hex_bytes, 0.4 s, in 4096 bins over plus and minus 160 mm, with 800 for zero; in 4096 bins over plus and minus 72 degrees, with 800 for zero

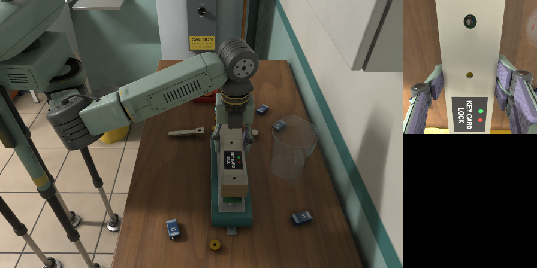R 69 559 556, 0 100 0, 100 0 -2, 58. Base. Camera 702, -1 68 73, 100 2 0

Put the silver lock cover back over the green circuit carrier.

8037F782F80080080094D800800800
